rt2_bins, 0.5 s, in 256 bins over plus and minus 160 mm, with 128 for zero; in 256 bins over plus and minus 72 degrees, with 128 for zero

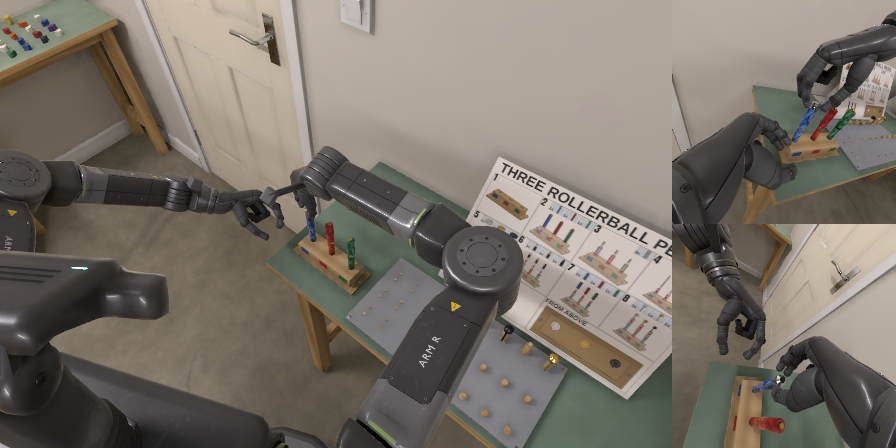R 565 5 147, 0 0 -100, 76 64 0, 23, tips 15 28 125, 23 66 125, 6 66 125, -10 40 66, -21 39 59. L 535 91 82, -34 -75 -57, -91 42 -1, 29, tips 15 -25 125, 24 -69 126, 6 -69 126, -10 -40 66, -21 -39 59. Base. Camera 17 -259 868, 57 21 -79, 29 -96 -5

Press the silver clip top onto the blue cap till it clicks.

0 128 128 128 128 128 128 222 128 133 128 128 124 128 128 123 128 128 128 128 128 128 128 128 128 128 128 128 128 175 128 128 128 128 128 128 128 128 128 128 128 128 128 128 128 128 128 128
